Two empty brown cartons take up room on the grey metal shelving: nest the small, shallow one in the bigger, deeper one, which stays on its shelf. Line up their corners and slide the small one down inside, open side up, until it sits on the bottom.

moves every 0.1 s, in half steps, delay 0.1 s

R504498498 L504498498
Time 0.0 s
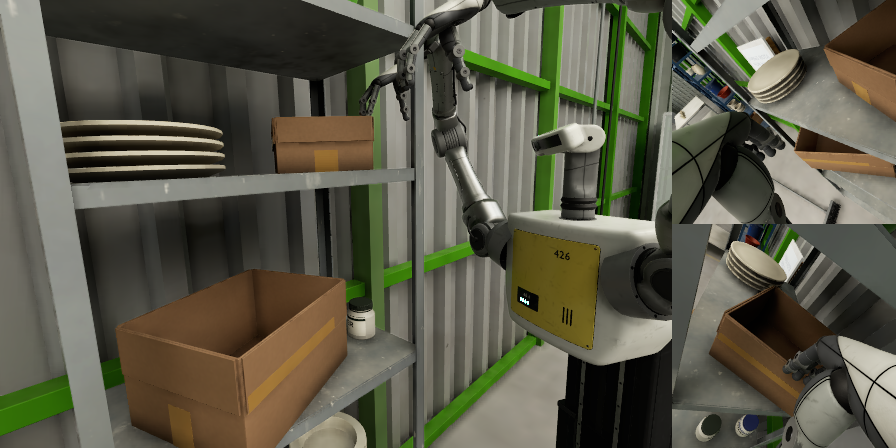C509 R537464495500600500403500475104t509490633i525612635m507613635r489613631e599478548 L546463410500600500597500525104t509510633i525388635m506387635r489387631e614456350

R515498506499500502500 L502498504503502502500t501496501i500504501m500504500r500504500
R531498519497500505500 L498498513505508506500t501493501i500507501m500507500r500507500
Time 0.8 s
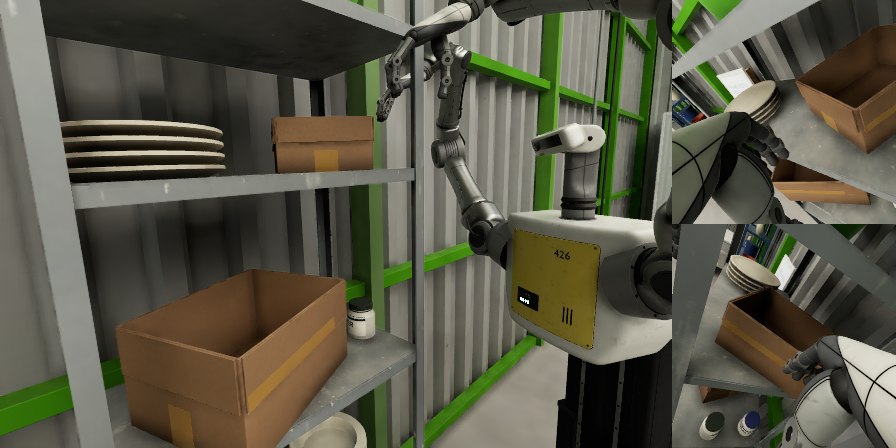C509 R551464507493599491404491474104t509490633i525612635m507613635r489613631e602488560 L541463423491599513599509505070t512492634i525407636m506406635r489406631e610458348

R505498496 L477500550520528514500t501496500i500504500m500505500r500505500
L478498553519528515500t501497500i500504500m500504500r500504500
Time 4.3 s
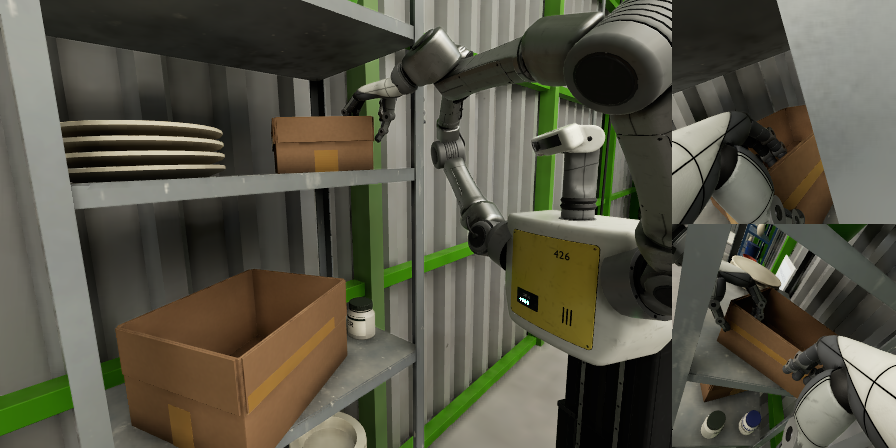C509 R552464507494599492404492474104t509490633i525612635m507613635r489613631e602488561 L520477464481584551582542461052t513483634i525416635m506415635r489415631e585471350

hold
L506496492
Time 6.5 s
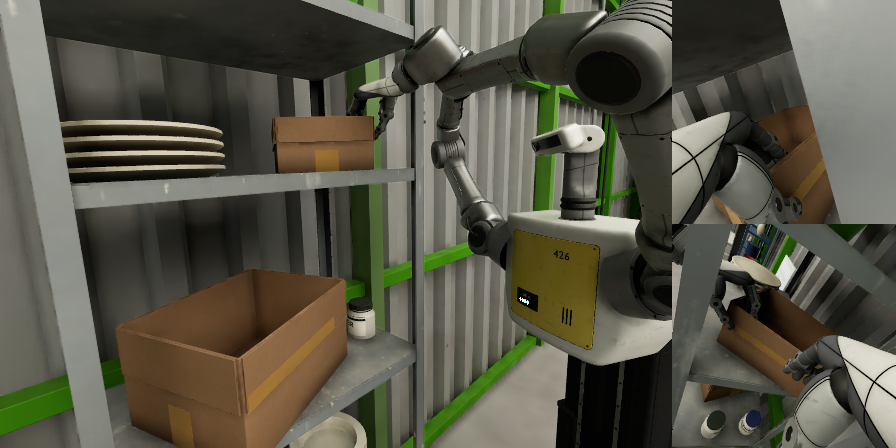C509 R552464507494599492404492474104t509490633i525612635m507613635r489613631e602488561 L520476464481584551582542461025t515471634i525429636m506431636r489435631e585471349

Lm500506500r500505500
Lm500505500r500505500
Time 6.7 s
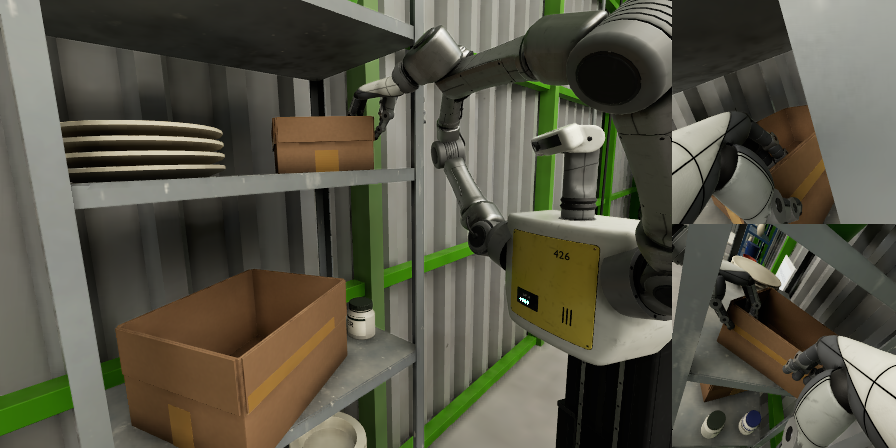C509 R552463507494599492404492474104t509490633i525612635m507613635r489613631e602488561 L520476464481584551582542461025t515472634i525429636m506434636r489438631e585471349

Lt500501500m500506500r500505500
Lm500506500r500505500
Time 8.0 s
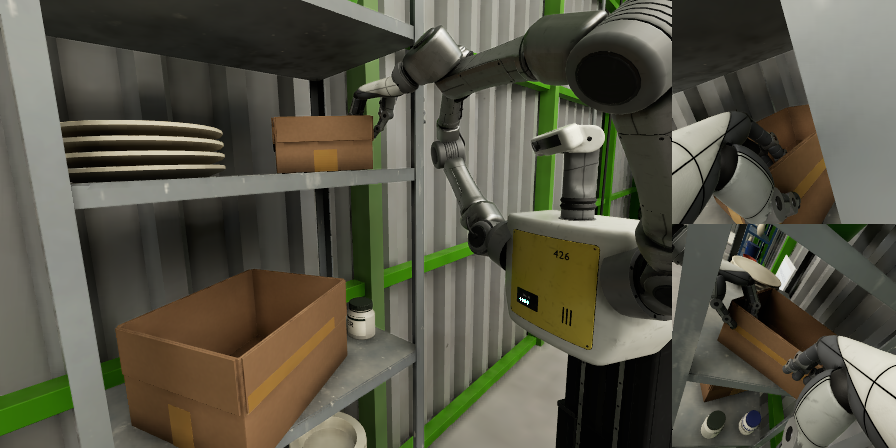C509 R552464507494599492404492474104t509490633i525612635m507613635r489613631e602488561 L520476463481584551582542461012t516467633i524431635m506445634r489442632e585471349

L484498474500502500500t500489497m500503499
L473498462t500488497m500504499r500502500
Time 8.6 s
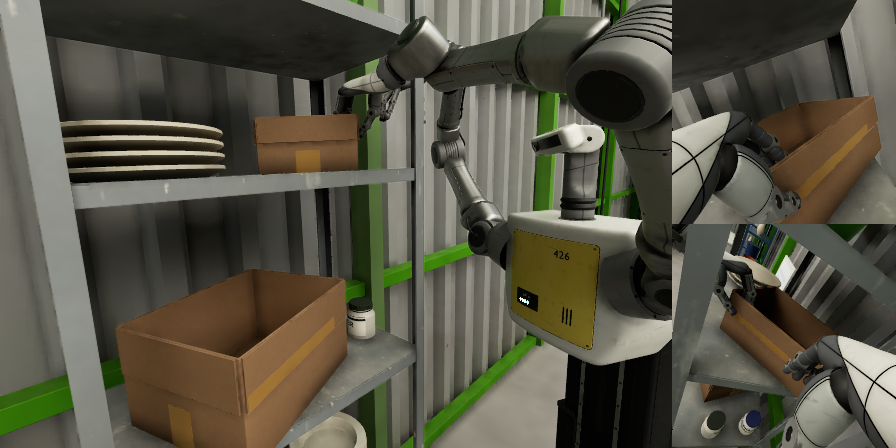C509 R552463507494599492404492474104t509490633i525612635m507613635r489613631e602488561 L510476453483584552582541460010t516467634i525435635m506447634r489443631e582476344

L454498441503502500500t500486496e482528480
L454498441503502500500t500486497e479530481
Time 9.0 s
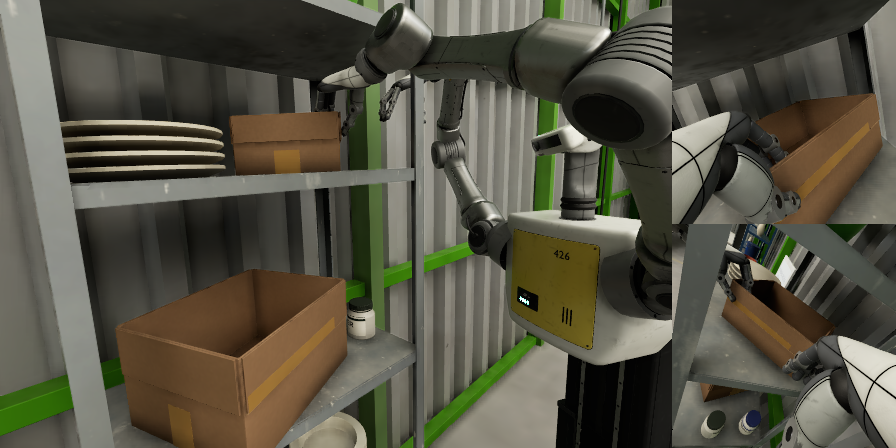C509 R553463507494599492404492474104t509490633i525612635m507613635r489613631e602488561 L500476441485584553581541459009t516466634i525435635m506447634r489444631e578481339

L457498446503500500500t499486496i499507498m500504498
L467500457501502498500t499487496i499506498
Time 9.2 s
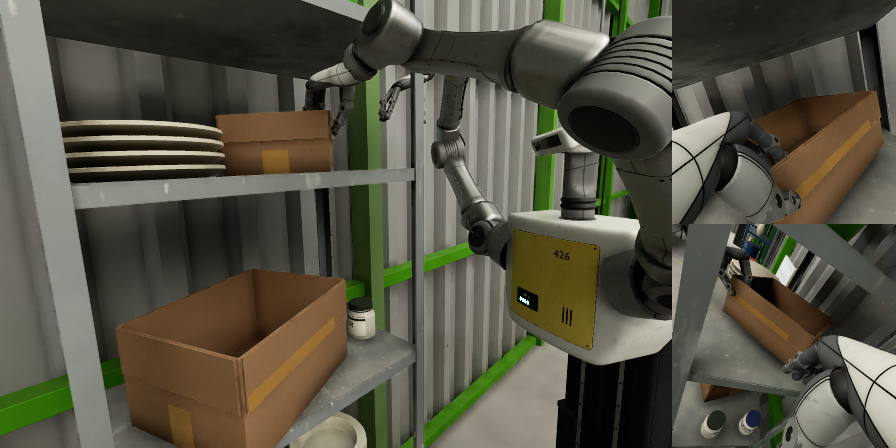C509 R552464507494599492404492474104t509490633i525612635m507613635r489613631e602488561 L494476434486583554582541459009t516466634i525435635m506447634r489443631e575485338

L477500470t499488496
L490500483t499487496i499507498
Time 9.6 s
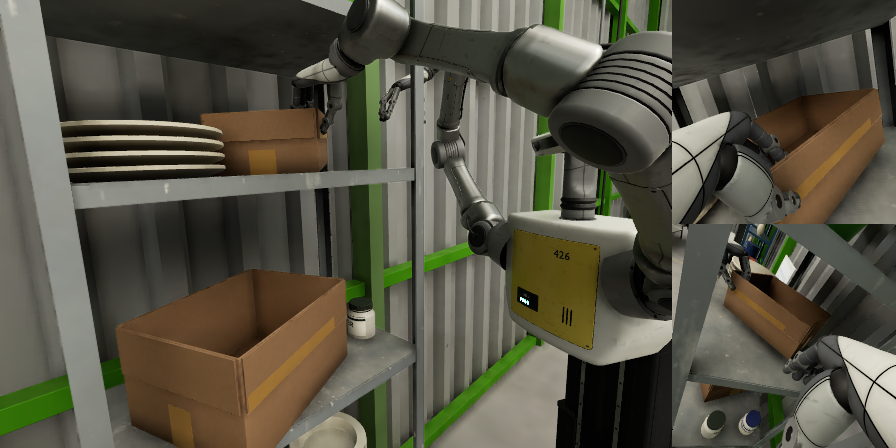C509 R553463507494599492404492474104t509490633i525612635m507613635r489613631e602488561 L491476431487583554581540458009t516466634i525435635m506447634r489444631e574487338

Lt498487496
L502500497500502500500t498487496
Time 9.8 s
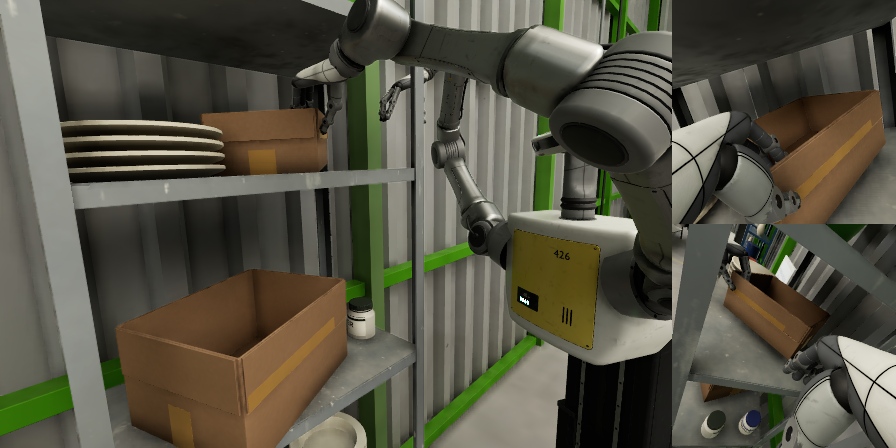C509 R553463507494599492404492474104t509490633i525612635m507613635r489613631e602488561 L491476431487583554582540458009t516466634i524436635m506447634r489444631e574487337

L502498497500508500500t498486496
L502496497500512500500t498487496m500505498
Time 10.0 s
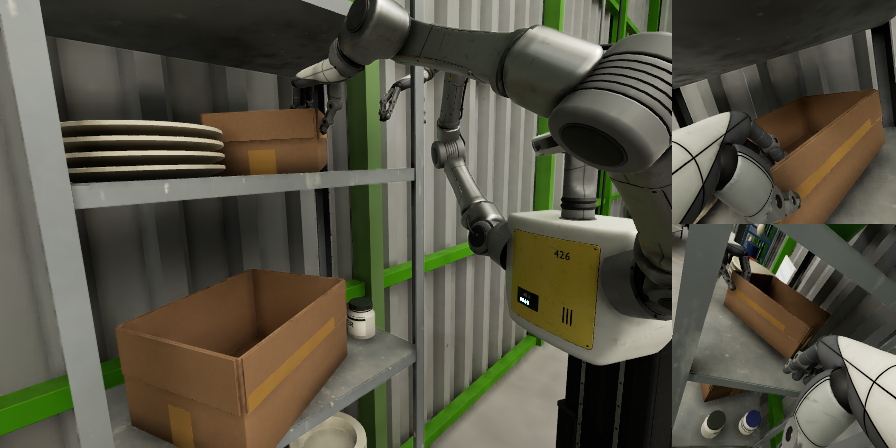C509 R553463507494599492404492474104t509490633i525612635m507613635r489613631e602488561 L491476431487583554581540457009t516466634i524435635m506447634r489444631e573487337

L502496497499518502500t497488496
L503494495499520502500t497489497i500505498m500504498
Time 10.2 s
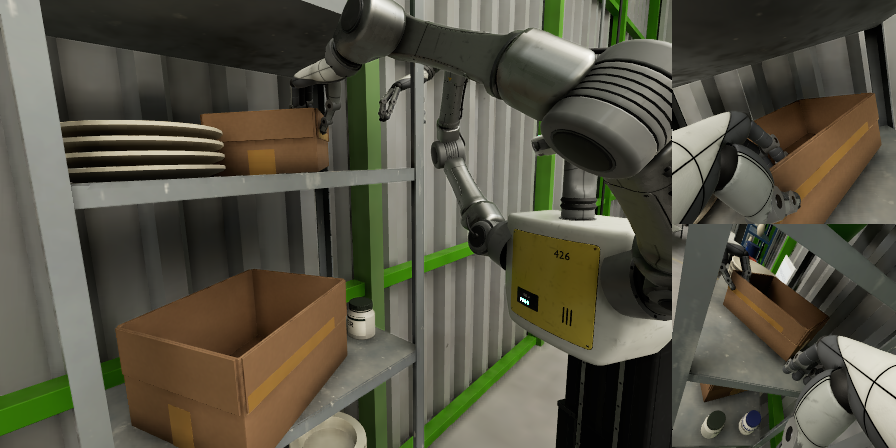C509 R552464507494599492404492474104t509490633i525612635m507613635r489613631e602488561 L491476430490583554579540453009t516466634i524435635m506447634r489444631e572489338

L505496496497520500500t497491498i500504499
L507494497497520500500t497490498m500503499
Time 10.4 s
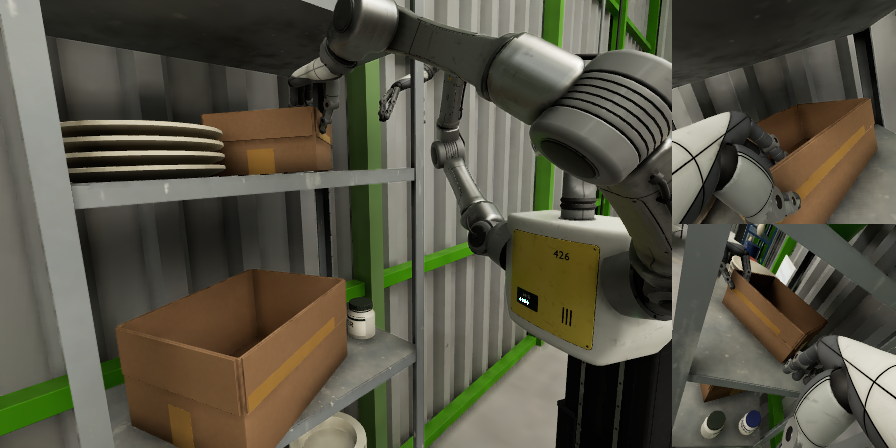C509 R552464507494599492404492474104t509490633i525612635m507613635r489613631e602488561 L491476430493584554575540447009t516467634i524434635m506448634r489444631e570490339

L506496495499522502500t497489497i500505498
L507496493499522502500t497487496i500506498m500504498
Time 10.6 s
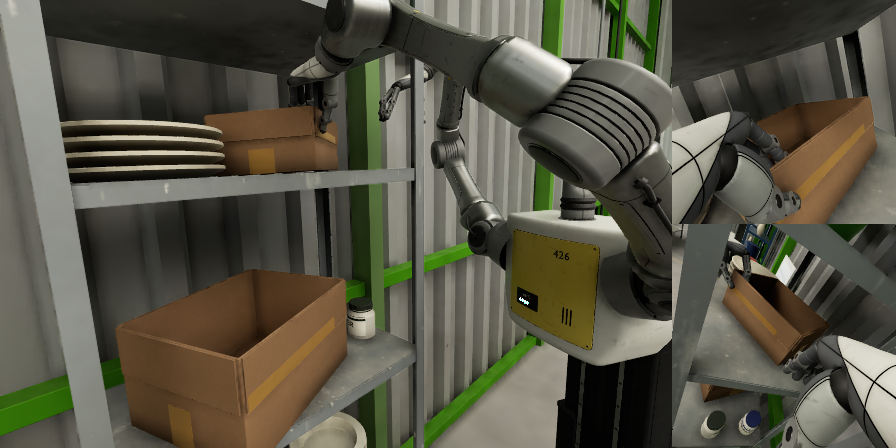C509 R552464507494599492404492474104t509490633i525612635m507613635r489613631e602488561 L491475430497585553571539442010t516467634i524434635m506447635r489444631e568491341

L507498490497522500500t497486496i500507498
L507498490497522500500t497486496
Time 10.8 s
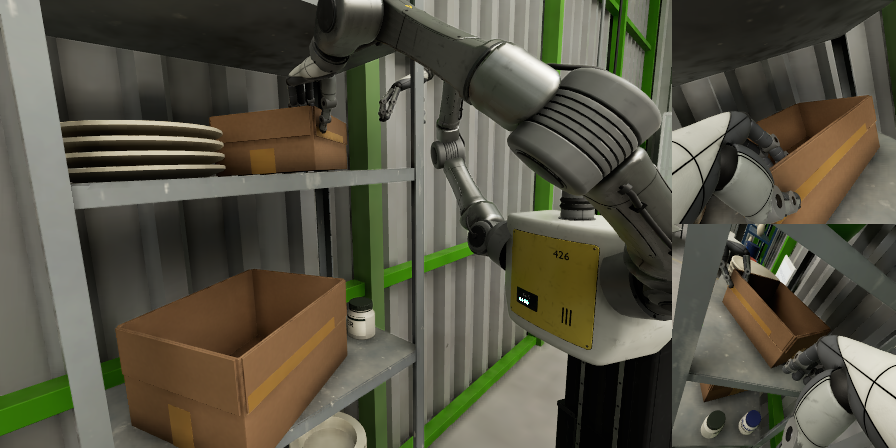C509 R552464507494599492404492474104t509490633i525612635m507613635r489613631e602488561 L491475429501585553566539436009t516466634i525435635m506448635r489444631e566493343

L507500490499520502500t496487496
L508500489499520502500t496488496i499506498
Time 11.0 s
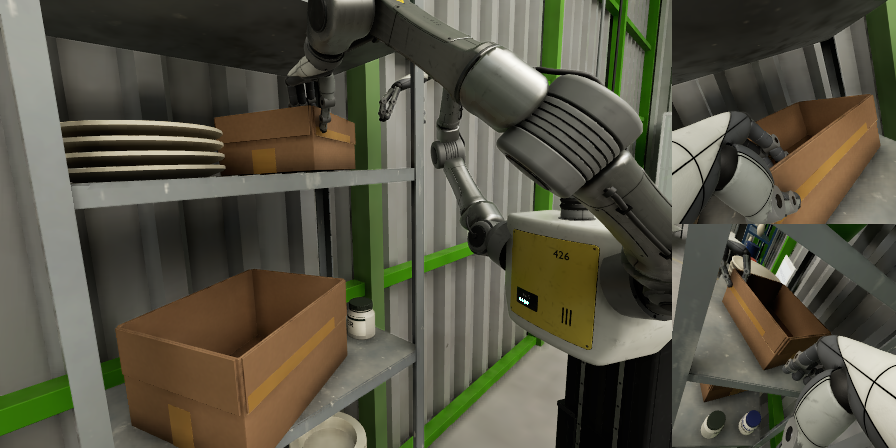C509 R552463507494599492404492474104t509490633i525612635m507613635r489613631e602488561 L492475428505586551561538430009t516466634i525435635m506448635r489444631e564494346

L509502487497520500500t496487496m500505497
L509502487497520500500t496486496
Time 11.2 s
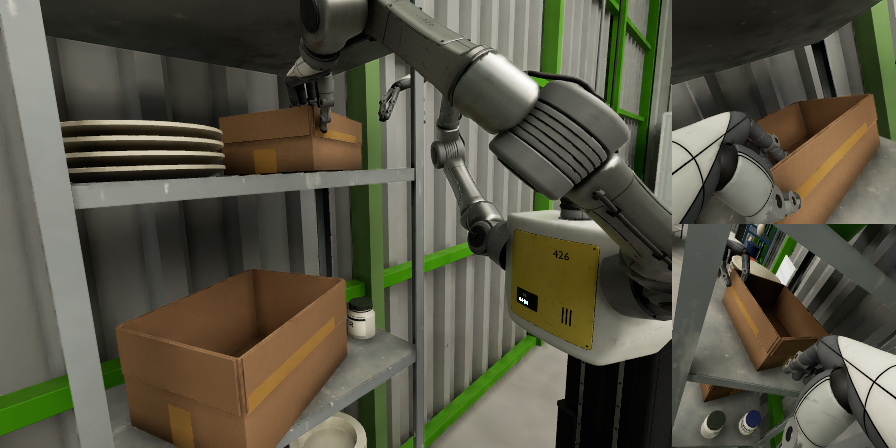C509 R552464507494599492404492474104t509490633i525612635m507613635r489613631e602488561 L492476427508586550554538425009t516466634i525435635m506448635r489444631e562494349

L510502490499518502500t496486496
L509500491499514502500t496486496
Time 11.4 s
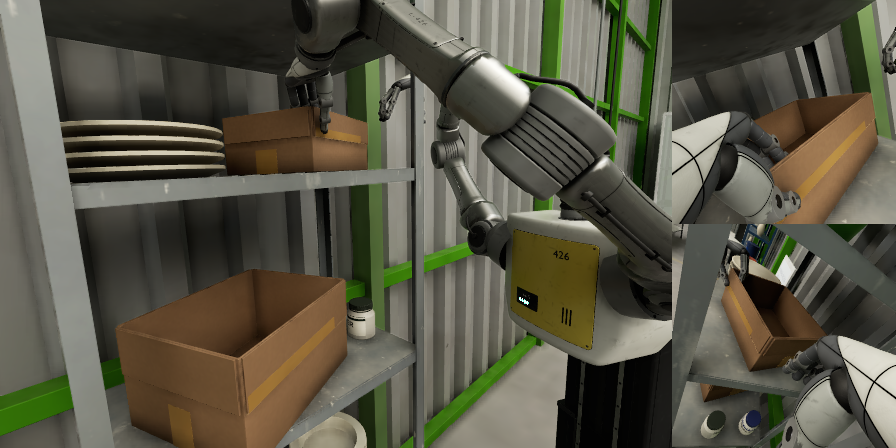C509 R552464507494599492404492474104t509490633i525612635m507613635r489613631e602488561 L493476426511587549551537422009t516466634i524435635m507448635r489445631e562495351

L507500493499508502500t496486496
Lt496487496
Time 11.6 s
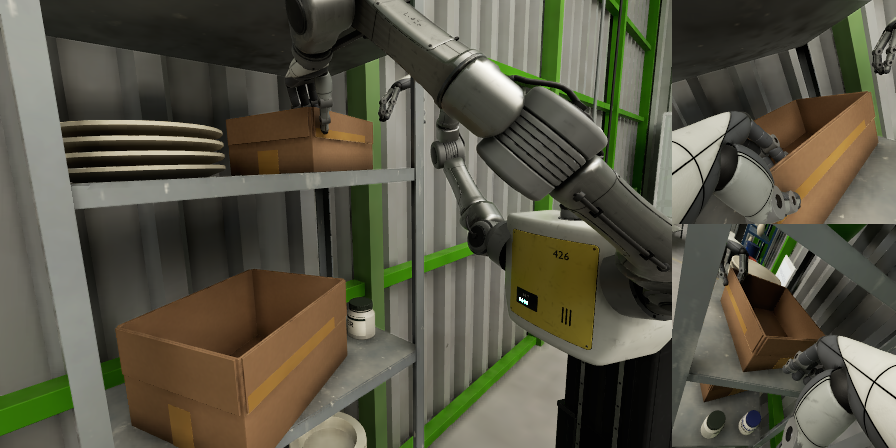C509 R552464507494599492404492474104t509490633i525612635m507613635r489613631e602488561 L493476426512587548547537420009t516466634i524435635m507447635r489445631e561495352

L507500497500502500500t496487496r500501499
Lt495487496
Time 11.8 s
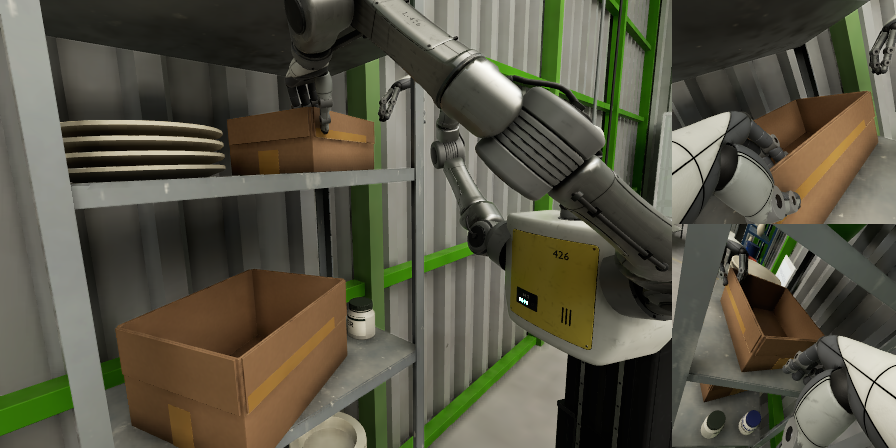C509 R552464507494599492404492474104t509490633i525612635m507613635r489613631e602488561 L493476426513587548547537420009t516466634i524435635m507447635r489445631e561495353

Lt495487496
Lt497491498i500504499m499503498
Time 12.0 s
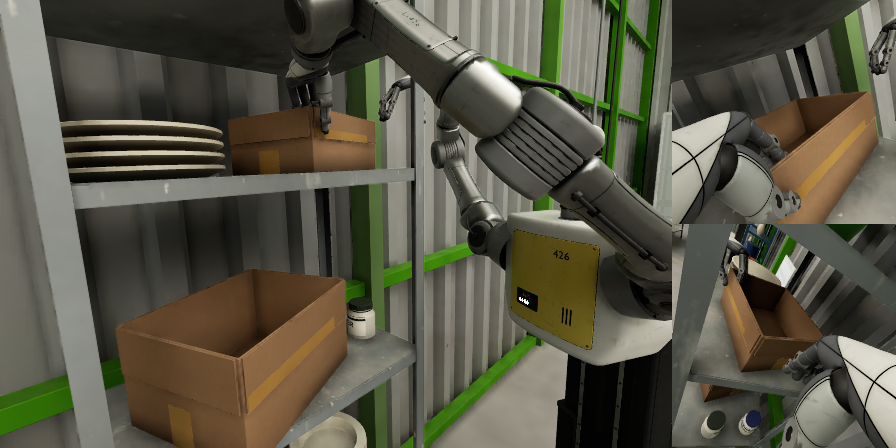C509 R552463507494599492404492474104t509490633i525612635m507613635r489613631e602488561 L493476426513587548546537420009t516466634i524435635m507447635r489446630e561495353

Lt499498500i500501500m500501500
Lt500501500i500499500m500499500r500499500
hold
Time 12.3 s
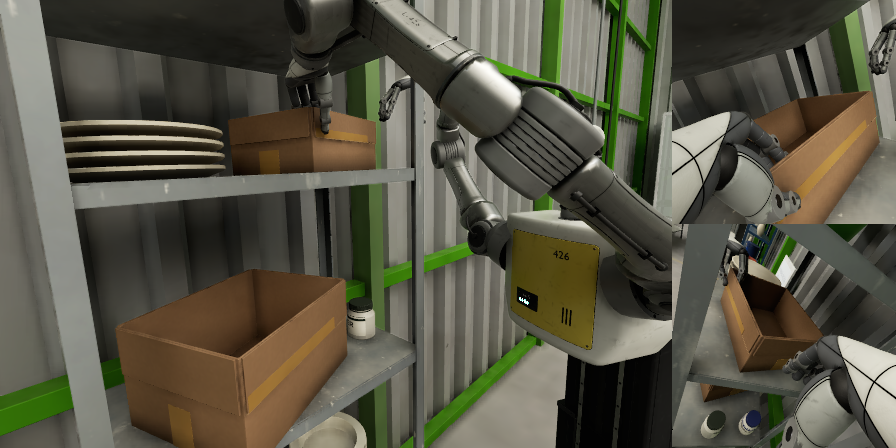C509 R552464507494599492404492474104t509490633i525612635m507613635r489613631e602488561 L493476426513587548546537420012t516468634i524434635m507446635r489445630e561495353

Lt500501500i500499500m500499500r500498500
Lt500501500i500499500m500499500r500498501
Lt499504500i500496500m500496500r500495501
Lt499508500i500491500m500489501r500490501
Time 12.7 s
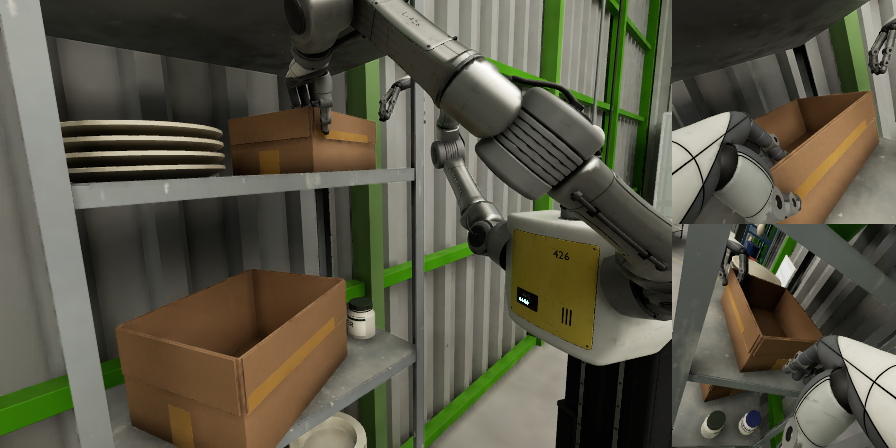C509 R552464507494599492404492474104t509490633i525612635m507613635r489613631e602488561 L493476426513587548546537420013t515468634i524433635m507445635r489443631e561495353

Lt498511499i500488500m500484499r500485500
Lt499509500i500490500m500482500
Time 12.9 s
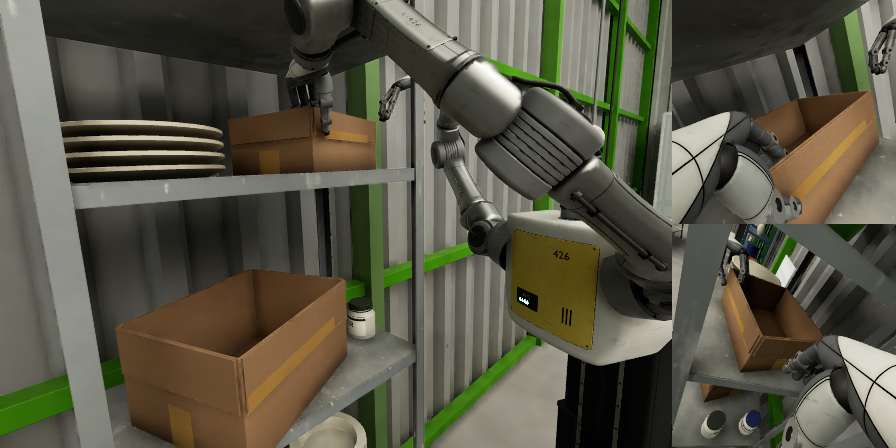C509 R552464507494599492404492474104t509490633i525612635m507613635r489613631e602488561 L493477426513587548546537419024t515473634i524427635m507439635r489437631e561495353

Lt499504500i500495500m500486500r500489500
Lt500499500i501500500r500492500
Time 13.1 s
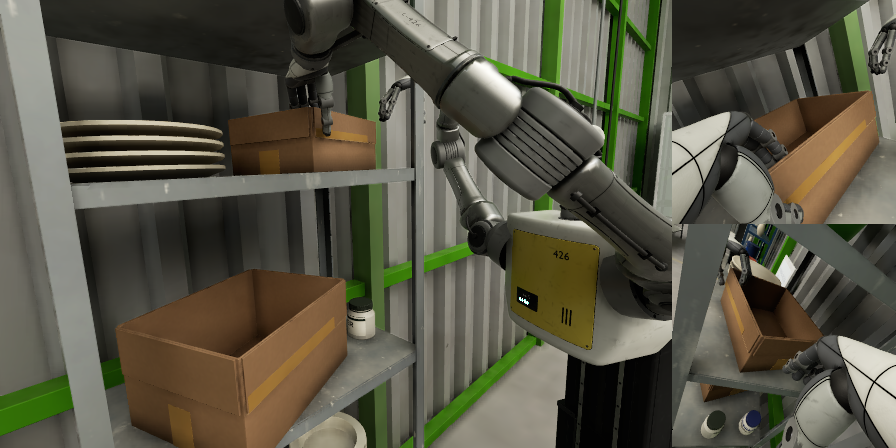C509 R552464507494599492404492474104t509490633i525612635m507613635r489613631e602488561 L493476426513587548546537419039t514479634i524421635m507427635r489429631e561495353

Lt500497500i500502500
Li500502500
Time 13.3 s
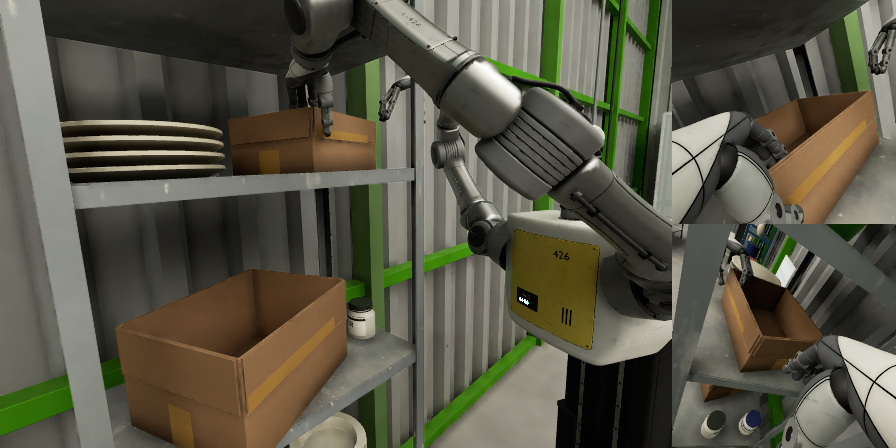C509 R552464507494599492404492474104t509490633i525612635m507613635r489613631e602488561 L493476426513587548546537419041t514478634i525421635m507422635r489423631e561495353

L507498500500498500500e504494501
L511496508500492500500t500499500
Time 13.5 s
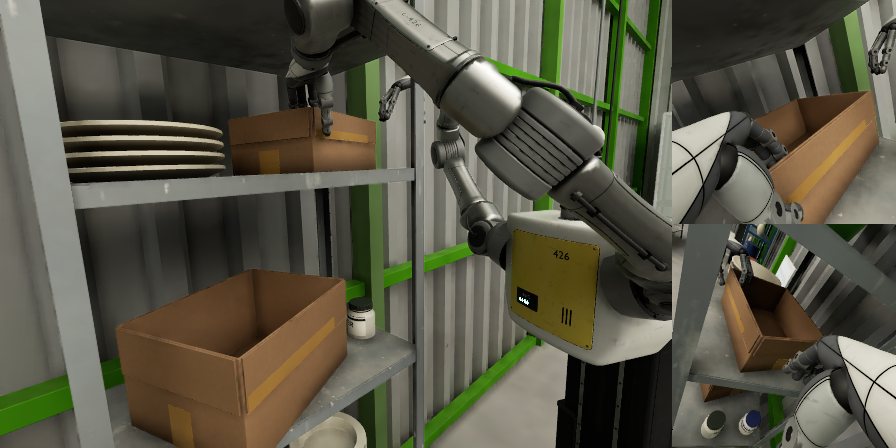C509 R552464507494599492404492474104t509490633i525612635m507613635r489613631e602488561 L493477426513587548547537420039t514477634i525422635m507422635r489422631e561494353

L519496518503486500500
L525496527504480498500
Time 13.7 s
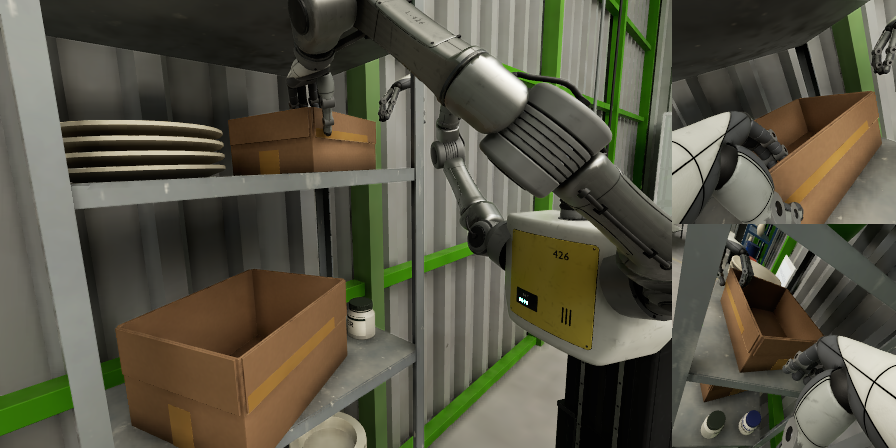C509 R552464507494599492404492474104t509490633i525612635m507613635r489613631e602488561 L494476428511587549550537422038t514477634i525422635m507422635r489422631e562494350

L529498532504476498500
L531496536506474499500
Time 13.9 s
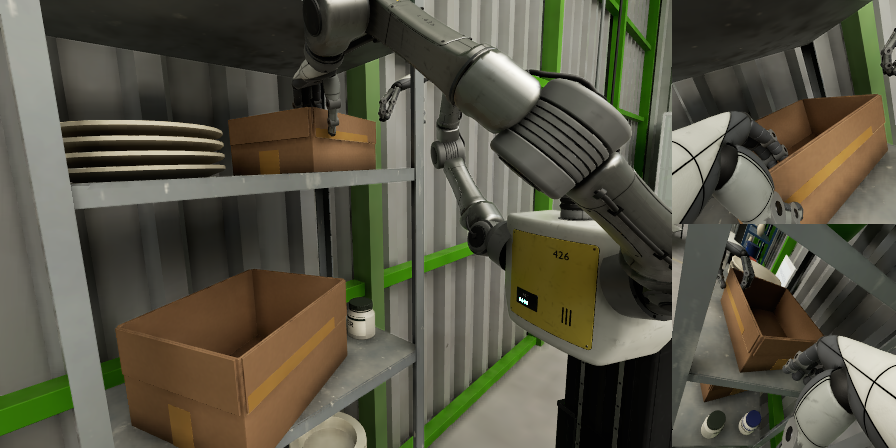C509 R552463507494599492404492474104t509490633i525612635m507613635r489613631e602488561 L496476430509586550555538426038t514476634i525422635m507422635r489422631e563494348

L531496536506474499500
L531496536507476497500
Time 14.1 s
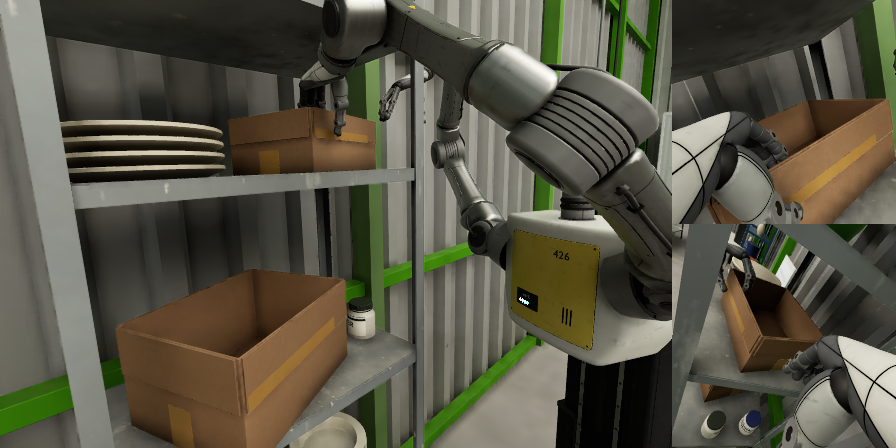C509 R552463507494599492404492474104t509490633i525612635m507613635r489613631e602488561 L498476434504585552562539432038t514476634i525422635m507422635r489422631e566493344

L530496538507476497500
L530498538504474498500e536464491
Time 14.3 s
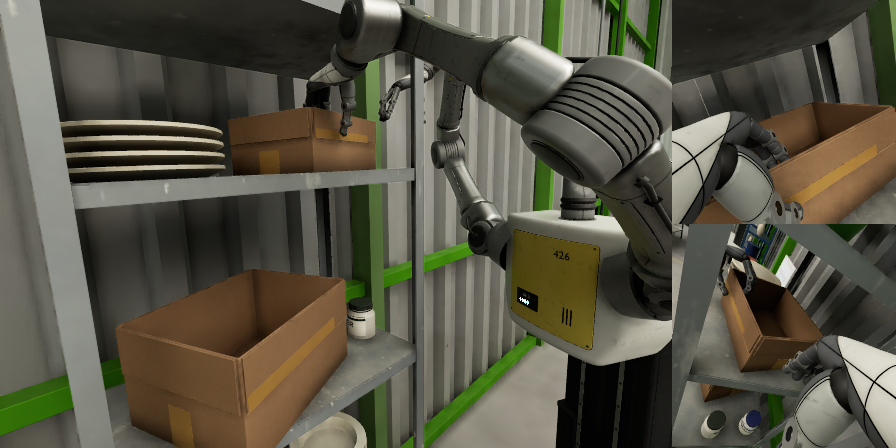C509 R552463507494599492404492474104t509490633i525612635m507613635r489613631e602488561 L501476438501584554568539438038t514476634i525422635m507422635r489422631e569491341

L530496538504474498500e540456499
L531496536506474499500
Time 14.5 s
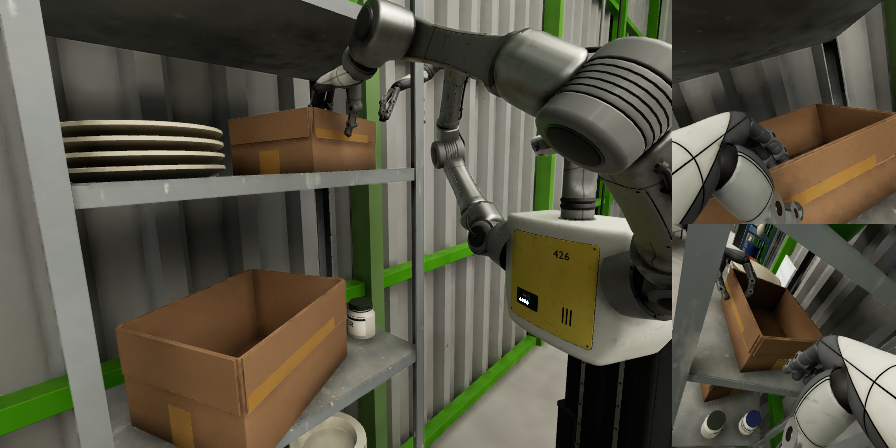C509 R552464507494599492404492474104t509490633i525612635m507613635r489613631e602488561 L504475444495583555575539447038t514476634i525422635m507422635r489422631e574485340

L530496533506476499500
L527496528504480498500
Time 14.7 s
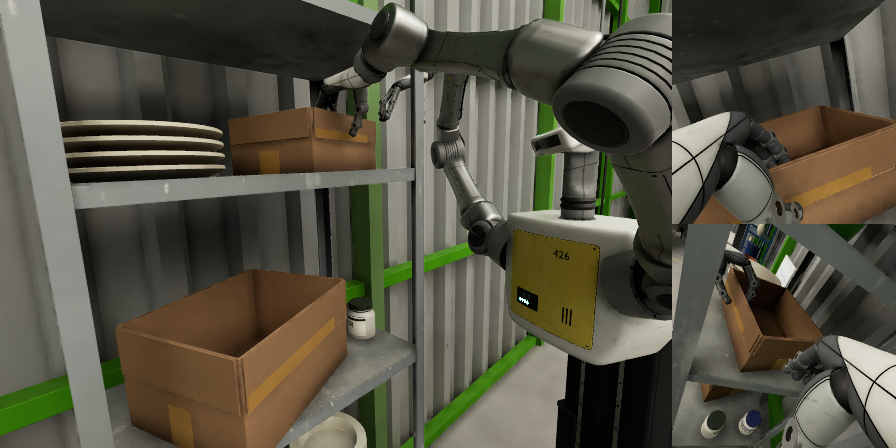C509 R552464507494599492404492474104t509490633i525612635m507613635r489613631e602488561 L506475447492582556579540453038t514476634i525422635m507422635r489422631e576483340

L518498520504484498500
L509498509
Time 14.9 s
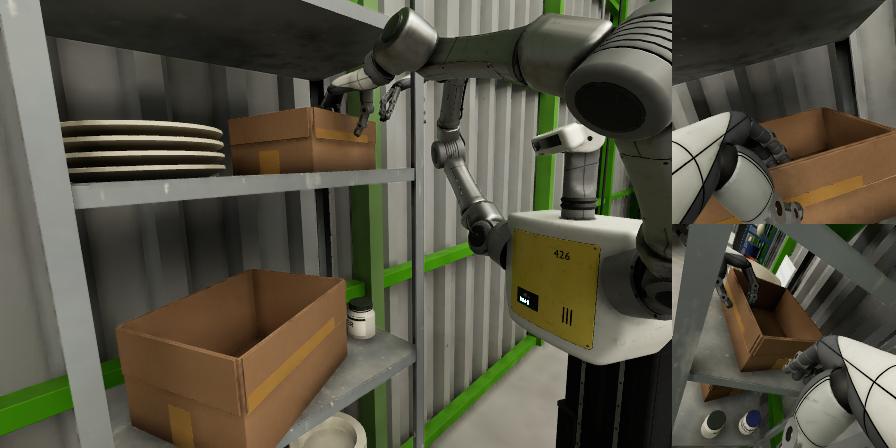C509 R553463507494599492404492474104t509490633i525612635m507613635r489613631e602488561 L508475450489582556582539459038t514476634i525422635m507422635r489422631e580479341

L504498501
hold
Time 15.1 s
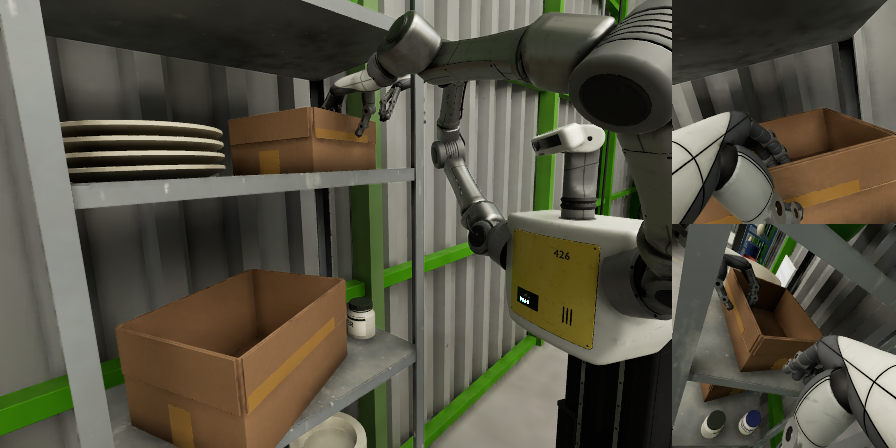C509 R552464507494599492404492474104t509490633i525612635m507613635r489613631e602488561 L508475451488581557583540461038t514476634i525422635m507422635r489422631e581477342

hold
hold
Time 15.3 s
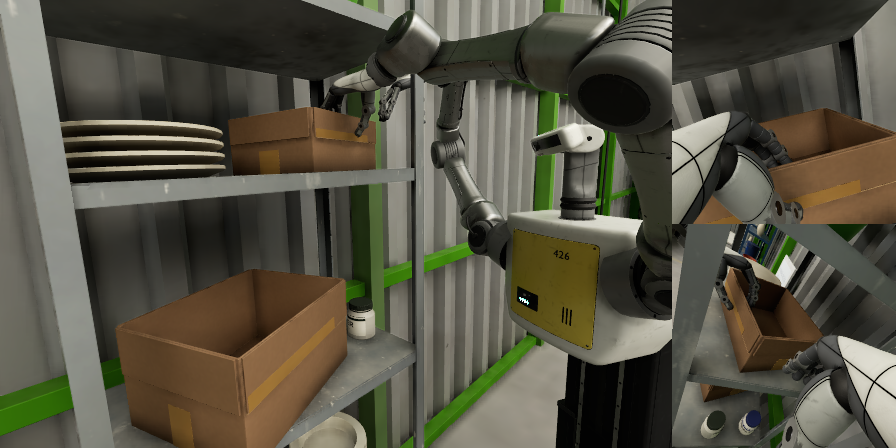C509 R552464507494599492404492474104t509490633i525612635m507613635r489613631e602488561 L508475450488581557583540461038t514476634i525422635m507422635r489422631e581477342

L506498499
L504498501
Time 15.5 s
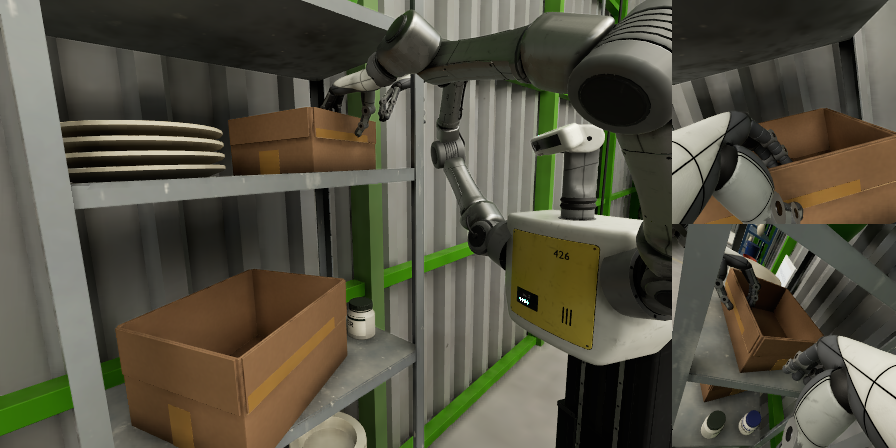C509 R552464507494599492404492474104t509490633i525612635m507613635r489613631e602488561 L508475450488581557583540461038t514476634i525422635m507422635r489422631e581477342

L503500502
hold
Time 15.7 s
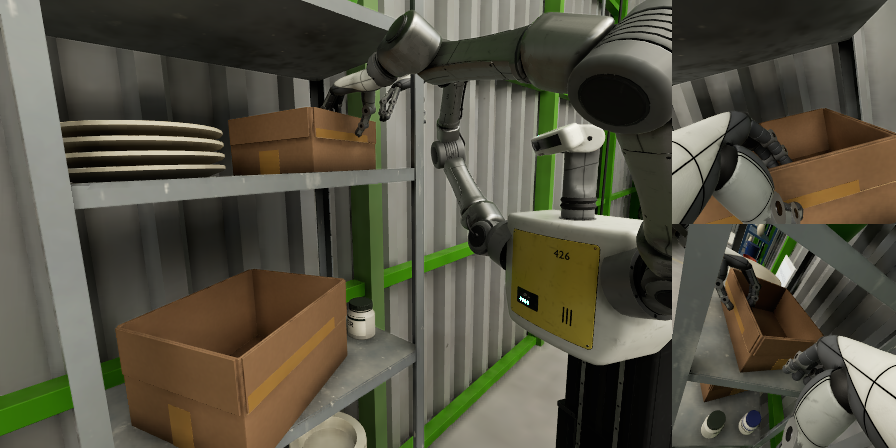C509 R553463507494599492404492474104t509490633i525612635m507613635r489613631e602488561 L508475451488581557583540461038t514476634i525422635m507422635r489422631e581477342

hold
L505498496
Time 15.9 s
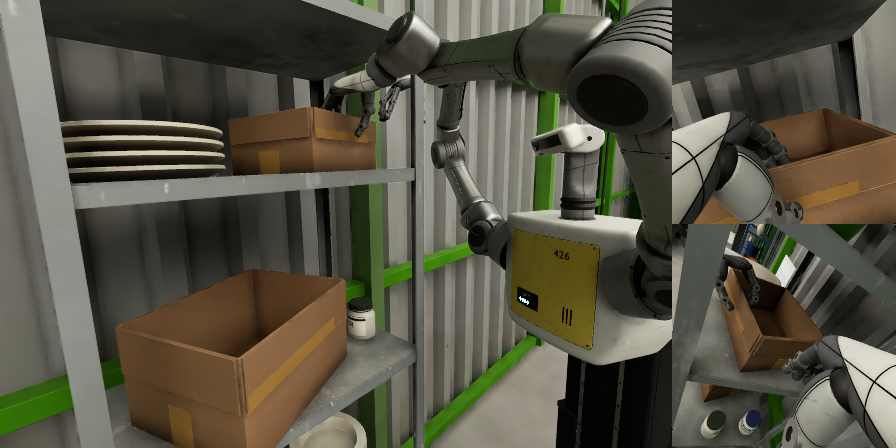C509 R552464507494599492404492474104t509490633i525612635m507613635r489613631e602488561 L508475451488581557583540461038t514476634i525422635m507422635r489422631e581477342

Lm500501500
Lt501496500i500504500m500504500r500503500
Lt501495500m500505500r500504500
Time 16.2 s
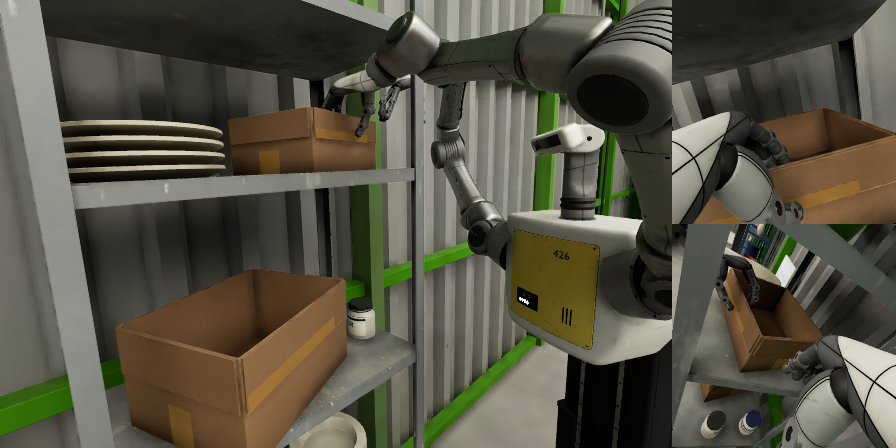C509 R552464507494599492404492474104t509490633i525612635m507613635r489613631e602488561 L508475451488581557583540461038t514476634i525422635m507422635r489422631e581477342

Li500504500m500505500r500504500
Lt501496500i500504500m500505500r500504500
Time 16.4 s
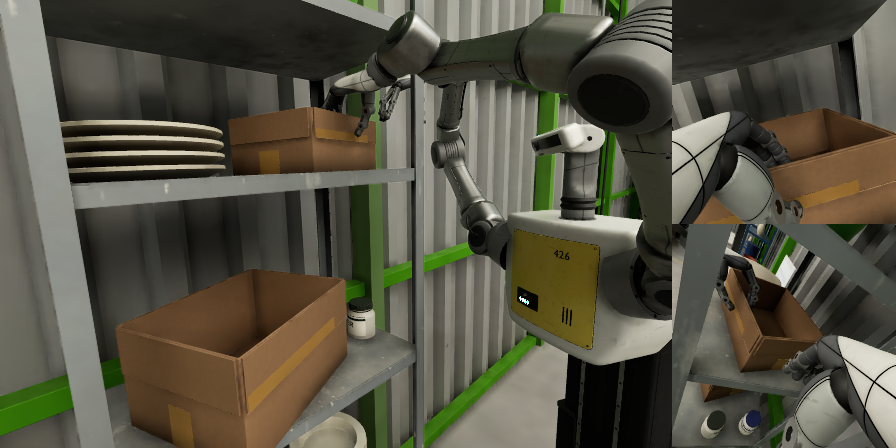C509 R552463507494599492404492474104t509490633i525612635m507613635r489613631e602488561 L508475451488581557583540461032t515474634i525425635m507425635r489424631e581477342

Lt501497500i500504500m500505500r500504500
Lt501497500i500504500m500505500r500504500
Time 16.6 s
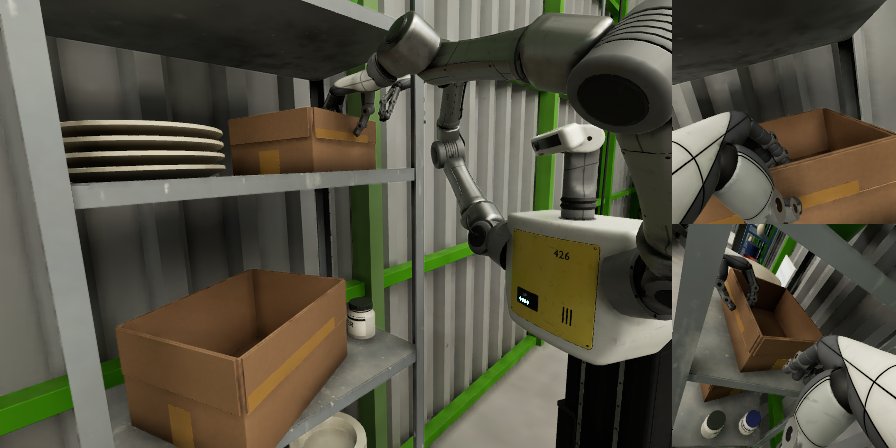C509 R552464507494599492404492474104t509490633i525612635m507613635r489613631e602488561 L508475451488581557583540461026t515471634i525428635m507429635r489427631e581477342

Lt501497500i500505500m500505500r500504500
Lt501497500i500505500m500505500r500504500
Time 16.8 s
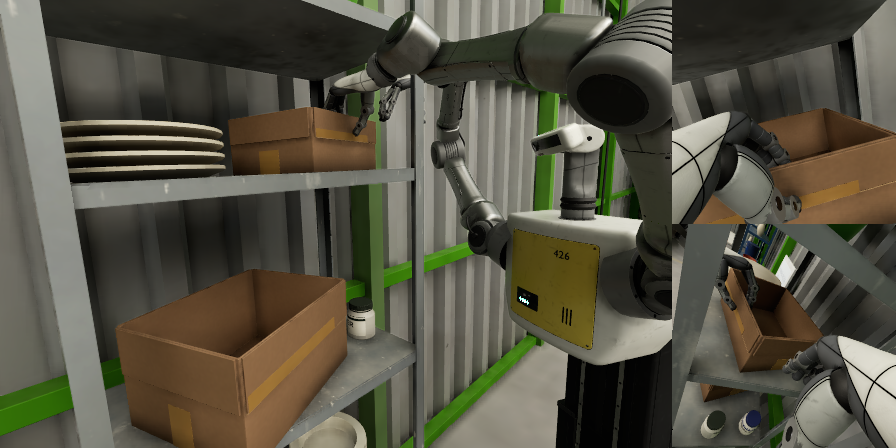C509 R552464507494599492404492474104t509490633i525612635m507613635r489613631e602488561 L508475451488581557583540461023t515469634i525430635m507431635r489429631e581477342

Lt501497500i500505500m500505500r500504500
Lt501496500i500505500m500505500r500504500
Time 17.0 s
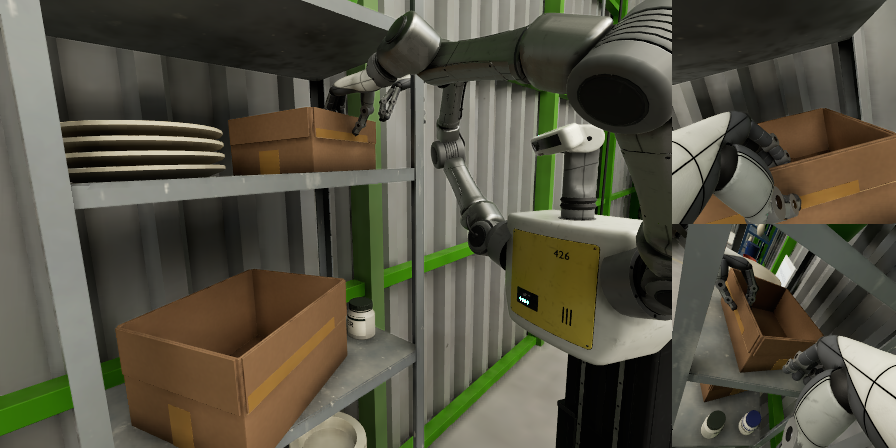C509 R552464507494599492404492474104t509490633i525612635m507613635r489613631e602488561 L508475451488581557583540461018t516468634i525433635m507434635r489431631e581477342

Lt500501500i500505500m500505500r500504500
Li500505500m500505500r500504500
